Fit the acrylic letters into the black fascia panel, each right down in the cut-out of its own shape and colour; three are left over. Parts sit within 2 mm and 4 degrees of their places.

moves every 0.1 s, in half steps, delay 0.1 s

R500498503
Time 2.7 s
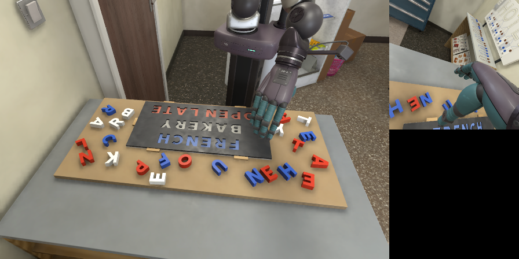C545 R549601355500600500449500414096t515488623i521606624m504606625r487607622l472604602e551506458

Rm500498500
Ri498500500m500481499r500489501l500498501
Ri496500500m500456485r500458494l502476507
Ri495500500m502446462r502437467l506446496
Rm502461457r503451448l507440467
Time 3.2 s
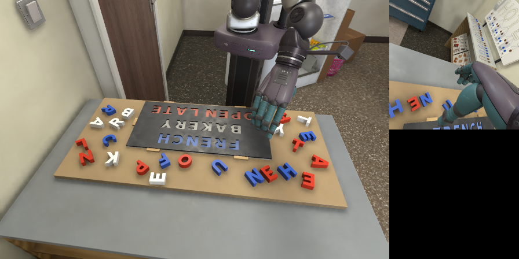C545 R549601355500600500449500414080t515488623i517606624m504559607r488560612l474574609e551506457

Ri498500500m502484471l505464455
Rl501491466
Rm500499494l500501485
Rt500501500i500499500m500500495r500501495
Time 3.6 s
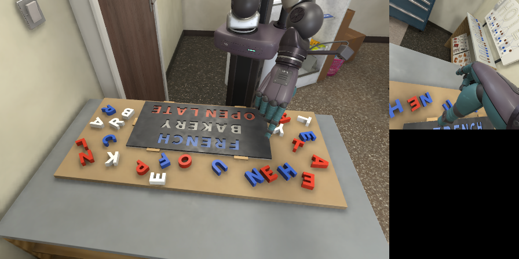C545 R549601355500600500449500414072t515488623i515605624m506543578r490539570l479538562e551506457

R486506503500504500500t500512501i500489501
R469518503500512500500t500515501i500487501
R439536501500522500500t500514501i500486501
R412554500500532500500t500506501l500501499
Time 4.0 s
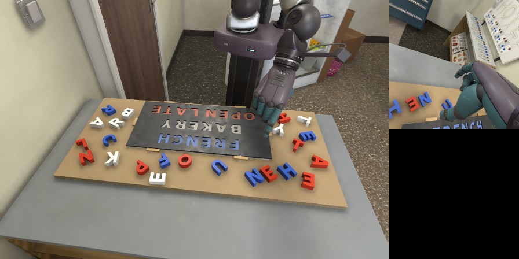C545 R546603355500600500447500415053t515501624i515593625m506543574r490540566l479539560e551506457

R391566499500540500500t501519500i501480500m500500497r500500498l501501498
R380574499500546500500t500508500i500494500m500500499r500500499l500500499
R377576499499548501500t500517498i500486498m500500498r500501498l500500498
R376576500499548501500t499492500i499510500m500500502r500500501l500500501
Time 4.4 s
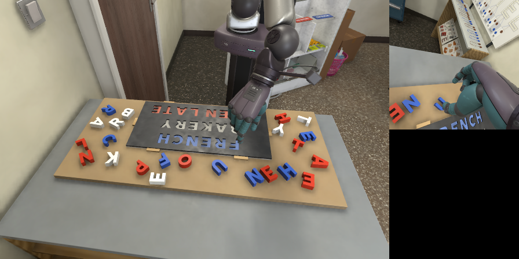C545 R530613354500600501430501429031t516515625i516578626m506543572r490540565l479539559e550511451

R376576500499546501500
R374576499499546501500t500489500i500511500
R376578500500546500500
R376578500500548500500
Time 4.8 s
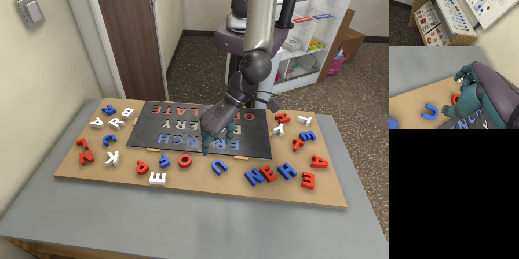C545 R508627353500600500413500452043t515507625i515587625m506543574r490540566l479539560e546523440

R376578500499548501500t500499500e449588446
R377576499499548501500e445594451
R377576499499546501500
R376576500500546500500
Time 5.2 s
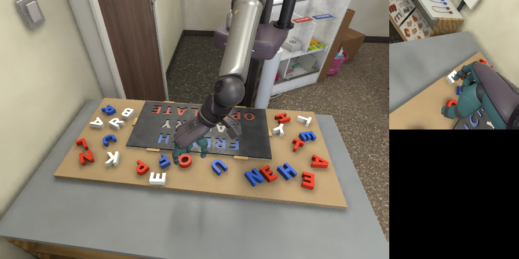C545 R489640353500600500403500476044t515506625i515587625m506544574r490540566l479539560e538537431

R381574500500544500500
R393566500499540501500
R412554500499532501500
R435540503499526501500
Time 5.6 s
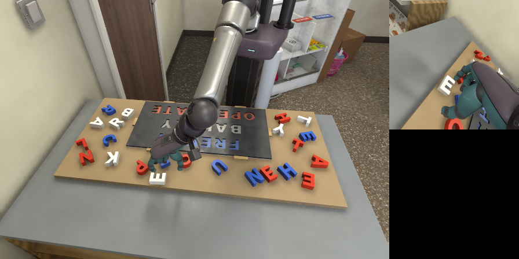C545 R473650352500600500400500496044t515506625i515587625m506544574r490540566l479539560e531550427

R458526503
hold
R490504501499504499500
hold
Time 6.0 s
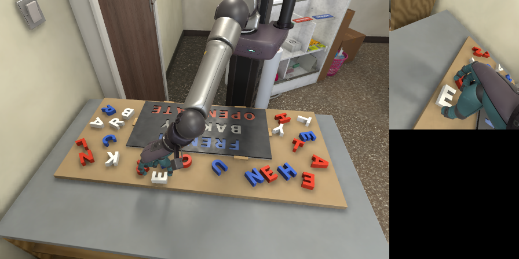C545 R466654352500600500400500505044t515506625i515587625m506544574r490540566l479539560e526561426

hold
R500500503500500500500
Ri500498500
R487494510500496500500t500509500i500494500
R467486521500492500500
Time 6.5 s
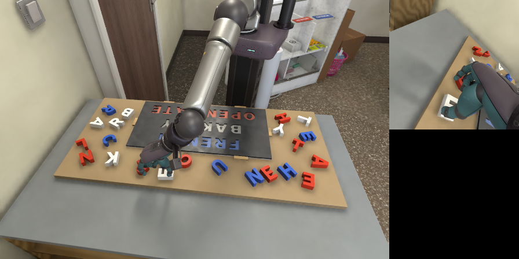C545 R466654352500600500400500506044t515506625i515587625m506544574r490540566l479539560e525562426

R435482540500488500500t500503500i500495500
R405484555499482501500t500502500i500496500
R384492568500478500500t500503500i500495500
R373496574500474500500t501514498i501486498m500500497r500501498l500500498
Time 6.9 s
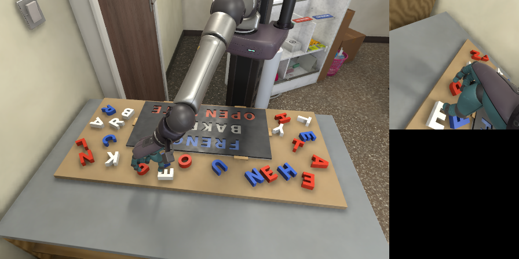C545 R458652356500600500400500500034t515513625i515580625m506544574r490540566l479539560e522557428

R368498575500474500500t500504500i500495500m500500499r499500500l501500500
R368496575499474501500t500497500i500505501m500500501r500500501l500500501
R367498576499474501500i499508501l500500501
R367498576499474501500
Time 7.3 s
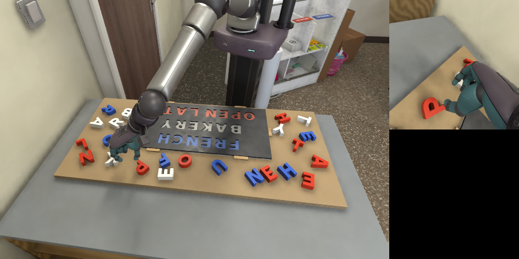C545 R438652367500600500401500486025t515519624i516574625m506543573r490540566l479539559e510553435

R367498576500474500500e394516575
R367498576500474500500e394526583
R367498576500474500500
R367498576497472500500
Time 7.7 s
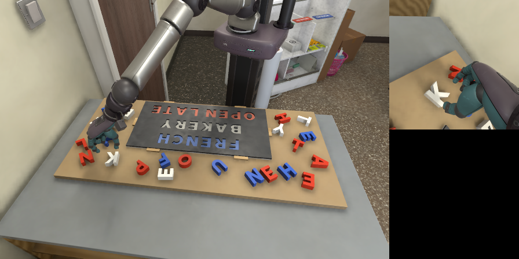C545 R414652380500600501404500470031t515516624i515578625m506544574r490540566l479539560e490556449

R374500572497474500500
R385504566499476501500
R405510555499482501500
R429516542499486501500
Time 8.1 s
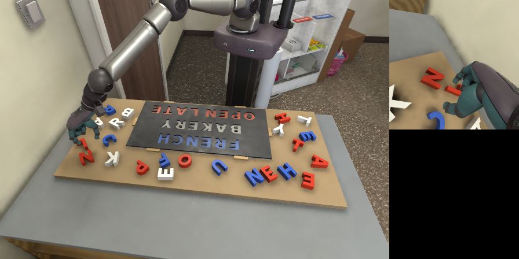C545 R397653390501600500409500459031t515516624i515578625m506544574r490540566l479539560e480564459

R456514530
R477510517
R492502508500498500500
hold
